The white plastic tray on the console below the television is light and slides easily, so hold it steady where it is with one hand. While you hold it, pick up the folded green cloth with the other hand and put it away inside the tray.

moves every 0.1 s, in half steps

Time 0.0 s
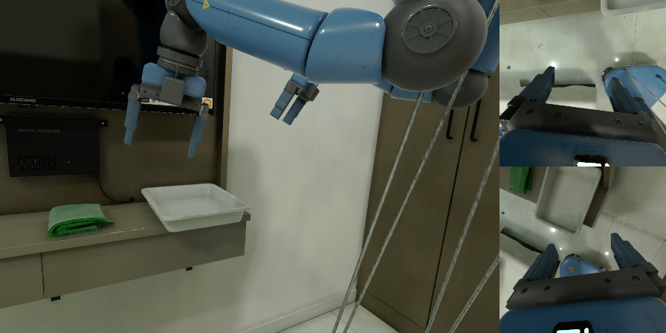C510 R522499457453588509544515588094e606475403 L461514374477596514595519525094e543476327

hold
R500504500 L500504500
R500514500e500516500 L500514500e500516500
R501530499e500532500 L500528500e500532500
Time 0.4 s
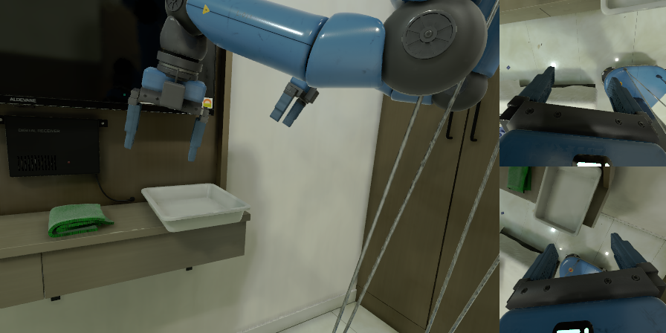C510 R522502457453588509544515588094e606476403 L461517374477596514595519525094e543477327

R500542500e501542499 L500540500e500540500
R500550500e503542497 L500550500e501540499
R500550500e503542497 L500550500e501540499
R500542500e500540500 L500542500e500540500
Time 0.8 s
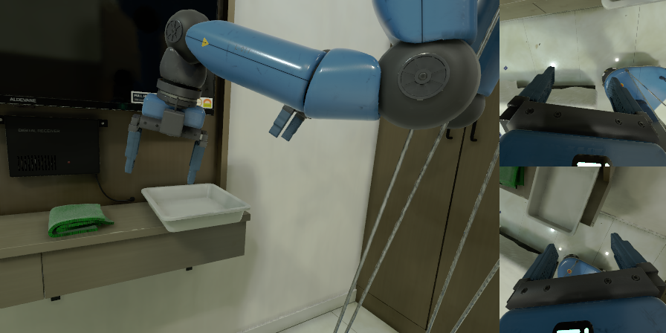C510 R522513457453588509544515588094e607486402 L461527374477596514595519525094e543486327

R500536500e500540500 L500538500e500540500
R500536500e500540500 L500538500e500540500
R500538500e500540500 L500540500e500540500
R500540500e500540500 L500540500e500540500
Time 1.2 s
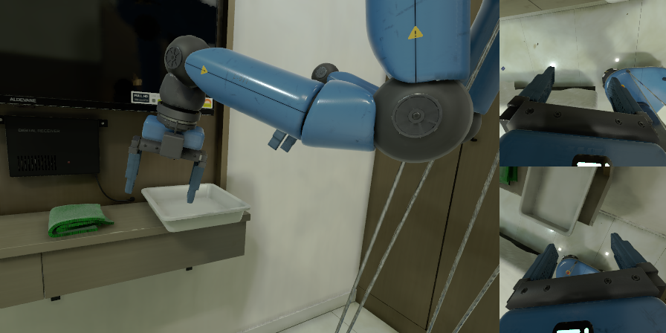C510 R522521457453588509544515588094e607494402 L461536374477596514595519525094e543495327

R500540500e500540500 L500538500e500540500
R500538500e500540500 L501536499e500540500
R500532500e499540501 L501532499e499540501
R500520500e497534503 L500522500e497536503
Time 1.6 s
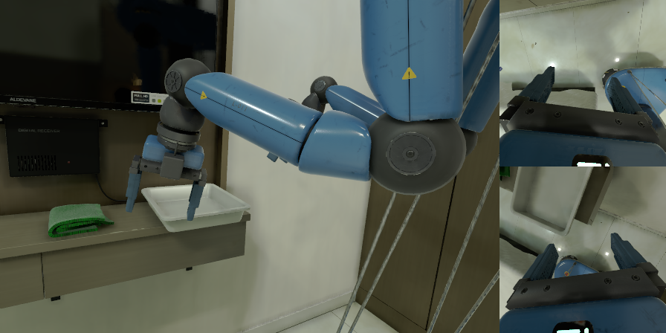C510 R522529457453588509544515588094e606503403 L461543374477596514595519525094e543504327

hold
hold
hold
hold
hold
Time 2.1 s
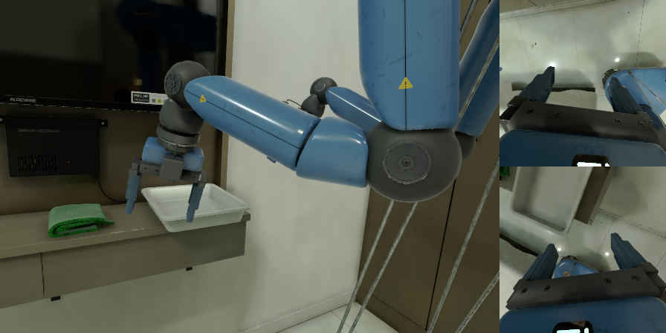C510 R522529457452588509544515588094e606505403 L461544374477596514595519525094e543506328

R495506494503492500460 L485502510504496502500
R487514488504482502460 L466504522508494503500
R480522483507474502460 L447504534514490504500
R476524479510468505500 L435506541517488504500
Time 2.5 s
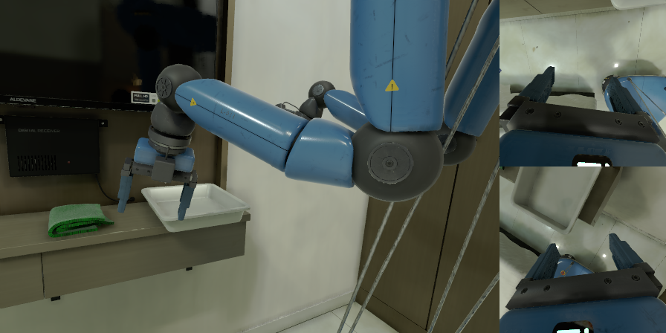C510 R519532455451587506533512594081e606505402 L455545378474595519593519531094e538507330

R474526477511466506467 L429506544518488505500
R474526477511464506500 L431506545520488504500
R474526477512464505500 L432504544520488504500
R474526477512466505500 L432504544520486504500
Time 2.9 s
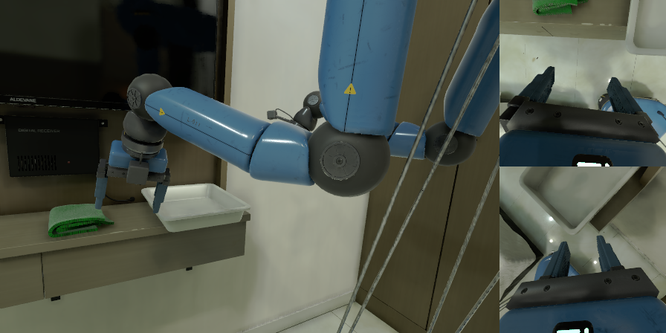C510 R513538450447585500506504600048e606505402 L439546388469591529589517542094e528508336

R476526476511466506500 L431504545518486503500
R474524477512466508500 L431506545518488503500
R474526477514466509500 L432504544520488504500
R474526477512468511500 L432504544520488504500
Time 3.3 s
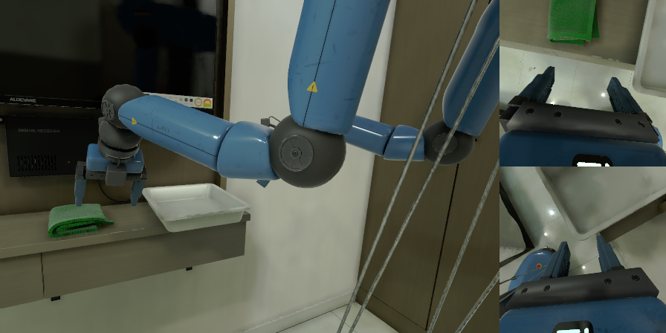C510 R507544445443582493480494598048e605505402 L424548398464585539584511553094e516507341

R476524476512468511500 L432504544521490503500
R477524477514468509500 L434504543520490501500
R477522480512472508500 L441504536517490501500
R480518483509476508500 L450504531514492501500
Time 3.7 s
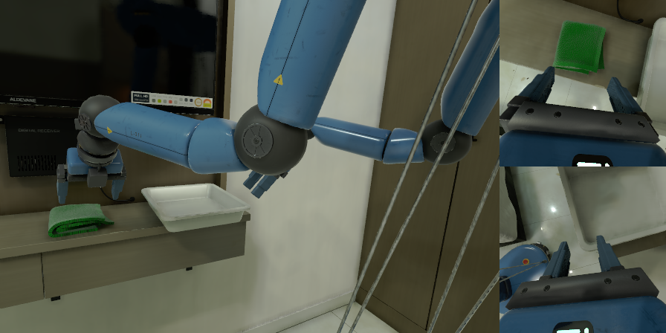C510 R502549440440579487459483590048e603505402 L410549408460579547580504560094e505504346

R487514488508482506500 L463502525511494501500
R492510491507488505500 L475500517508496501500
R496504496503494503500 L488500508
hold
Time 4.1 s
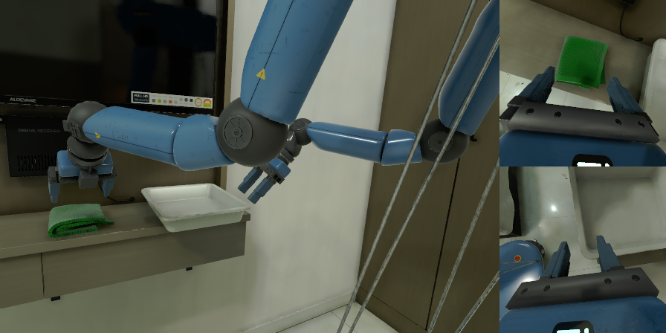C510 R500552438438577485451477584048e602505402 L403549412459576551578500563094e500502348

L500498500501500501500
hold
hold
R482524495 L486510515
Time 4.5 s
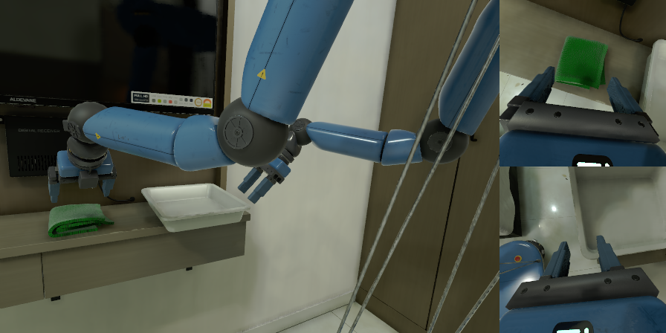C510 R500552438438577485451478584048e602505403 L403549412458575551578500563094e501503348

R464548489 L471520531500502500500
R457556487 L465524536500504500500
R459552490 L467526535
R469540492 L473520529500502500500
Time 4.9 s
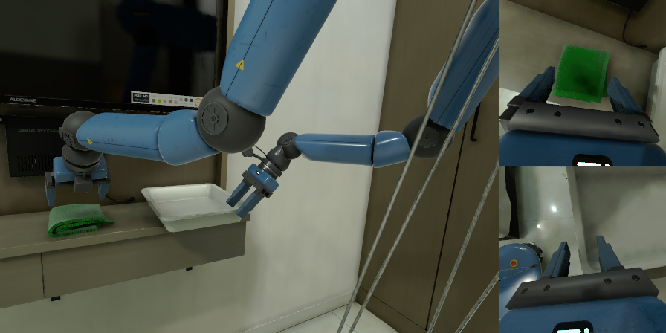C510 R491563436438577484451478584048e595502405 L397555419459575552579500562094e492498354

R480526496 L482512522
R492512497 L491504511
hold
R501500499
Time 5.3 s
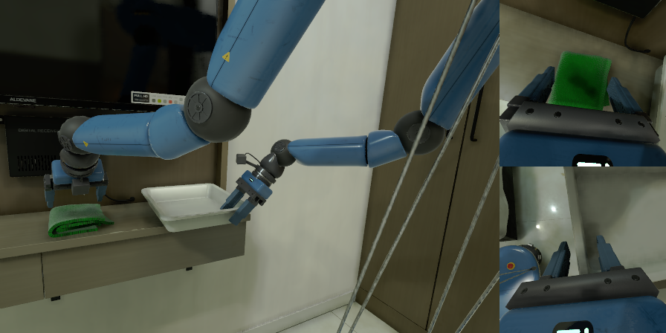C510 R488567435438577485451478584048e592501406 L394556422460575552579500561094e487496356

R500500500500502500468
R500500500
hold
hold
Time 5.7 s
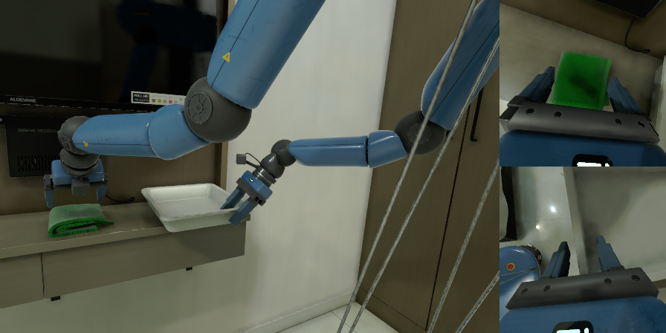C510 R488567435438577485452478585043e592501406 L394556422460575552579500561094e488496356

L501500499
hold
hold
hold
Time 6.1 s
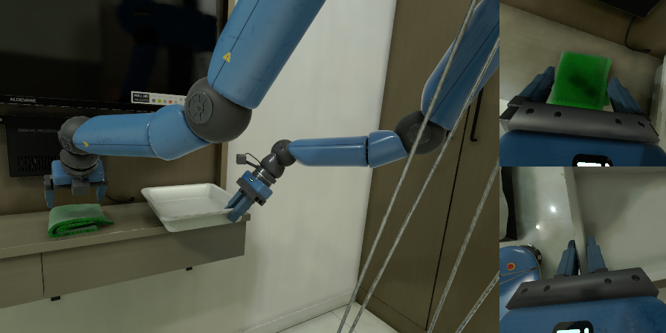C510 R488567435438577485452478585020e592501406 L394556422460575552579500561094e488496356

R500500500500500500496 L491522514
L483544523
L485548519
L494542508500500500460
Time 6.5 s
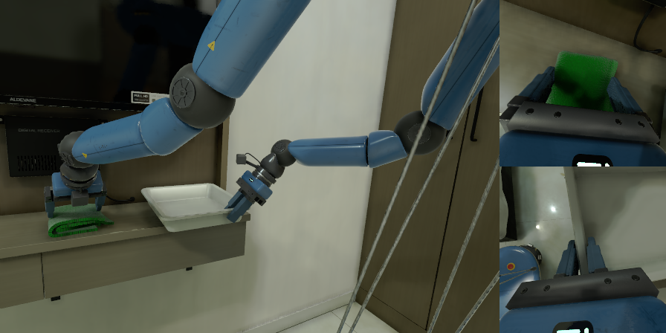C510 R488567435438577485452478585020e592501406 L391565425460575552579500561094e481491360

L500528503500500500490
L500512500500500500490
L501506499499500499490
L501504499499500499490
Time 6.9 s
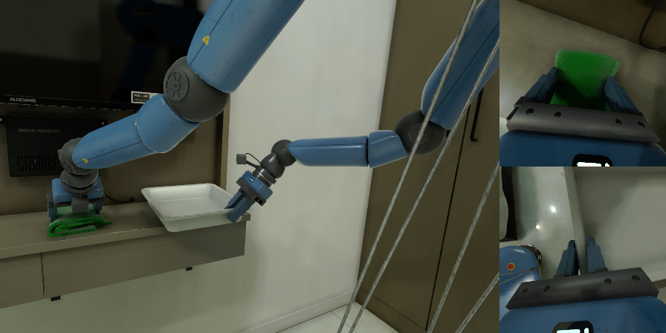C510 R489567435438577485452478585020e592501406 L391567425459575552579500561082e479489361

L503504500499500499490
L501502501500500500490
L500502500501500499490
L501502499501500499490
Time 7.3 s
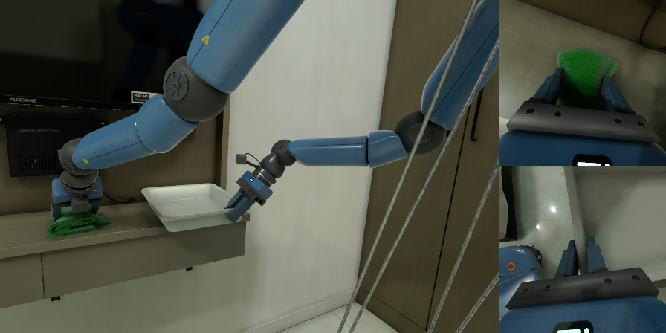C510 R489567435438577485452478585020e592501406 L391568425459575552579500561069e478489361

L503502500499500499490
L503502500499500499490
L501502501500502500490
L503502500500502500490
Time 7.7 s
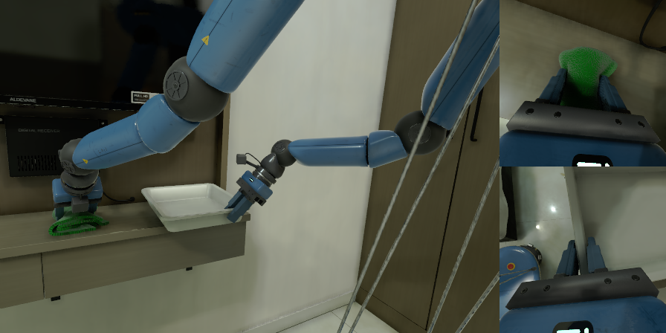C510 R488567435438577485452478585020e592501406 L391568426459575552579501561056e479489361

L501502499500500497490
hold
hold
L503500500500500500500
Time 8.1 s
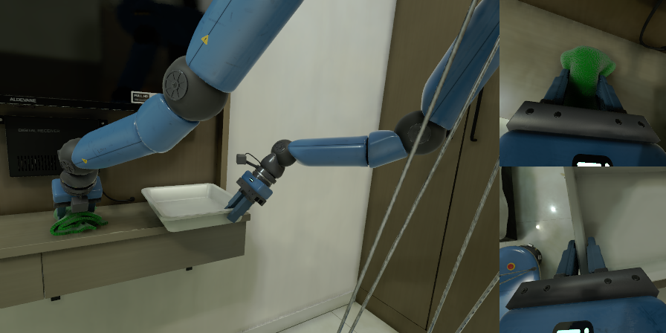C510 R488567435438577485452478585020e592501406 L391568425460575552579500561050e478488362

hold
L500502500
L500502500
hold
L500500500
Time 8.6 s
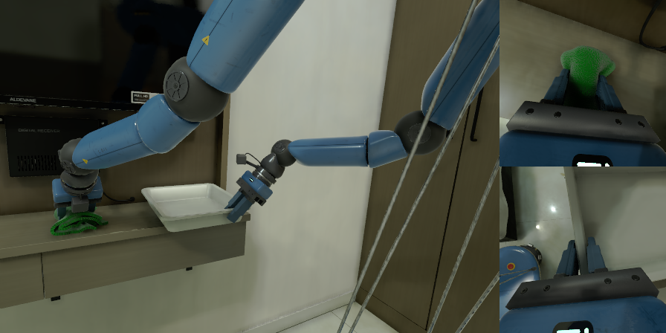C510 R488567435438577485452478585020e592501406 L391568425460575552579500561050e479489361

hold
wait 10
L500488500
L500470500
L503444503
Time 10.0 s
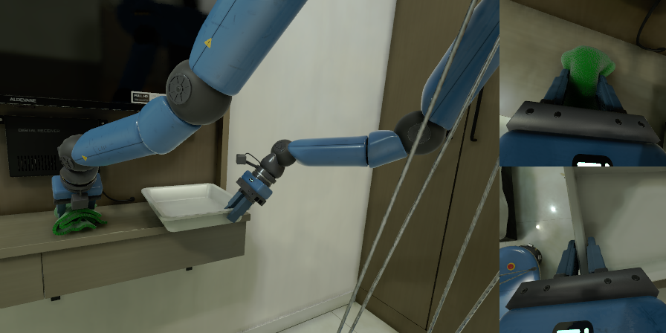C510 R488567435438577485452478585020e592501406 L391566425460575552579500561050e480490360

L510424505
L515424508
L519436510
L512462508
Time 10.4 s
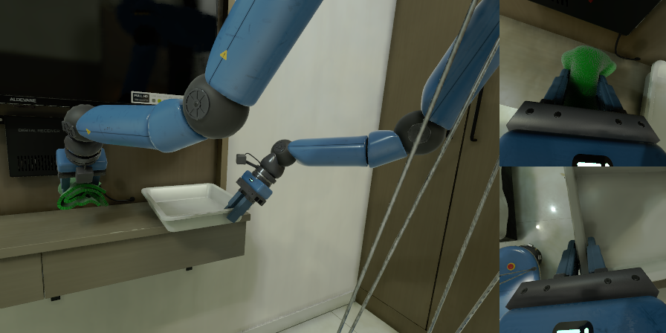C510 R488567435438577485452478585020e592501406 L394549427460575552579500561050e487495358

hold
hold
hold
L500498500
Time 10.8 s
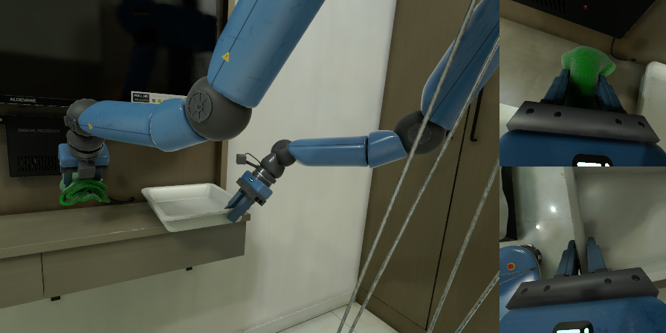C510 R488567435438577485452478585020e592501406 L395548427460575552579500561050e488495358

hold
hold
hold
L523498511500504500500
L549498526500508500500
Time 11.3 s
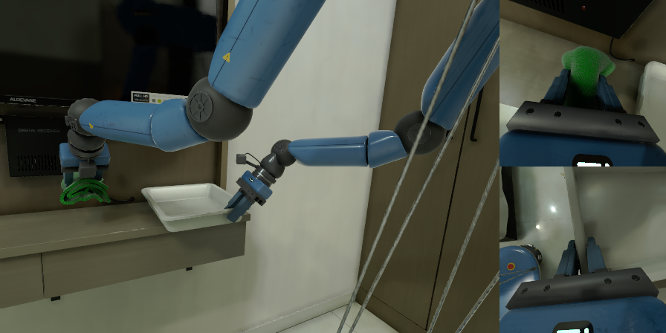C510 R488567435438577485452478585020e592501406 L395548428460575552579500561050e489496358

L570498537497510500500
L584496543497512500500
L591496548499514499500
L591498548499514499500
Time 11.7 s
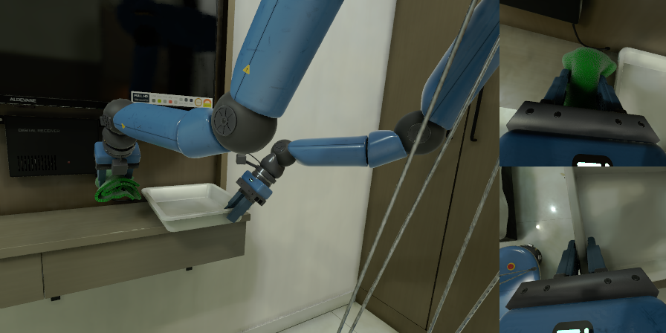C510 R488567435438577485452478585020e592501406 L414547437465576555585501553050e498500358

L589498547499514499500
L591498545499514499500
L591498548499514499500
L591500548499514499500
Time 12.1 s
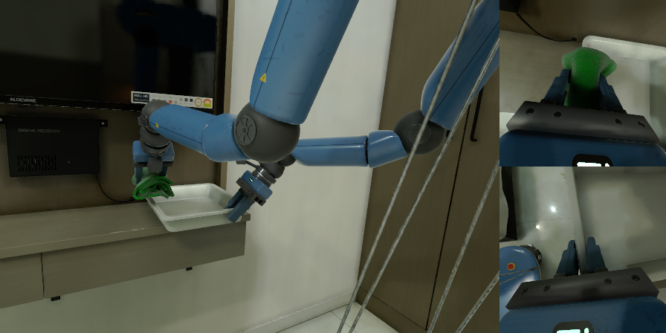C510 R488567435438577485452478585020e592501406 L434547448471577557590500544049e507503357

L589504547499514499500
L588512545499514499500
L574536539499512499500
L558558529500508500500
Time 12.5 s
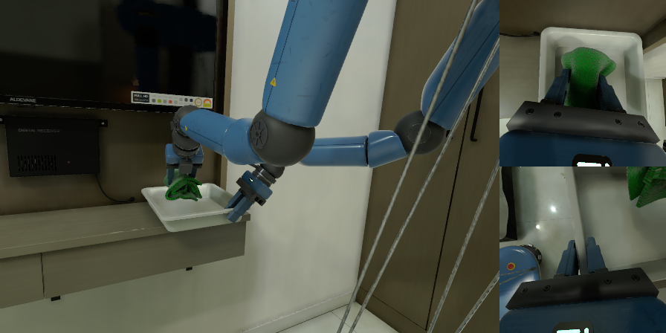C510 R488567435438577485452478585020e592501406 L452550457477578558593500536049e512503358

L534566518
L514562507500502500500
L503548500
L500532500
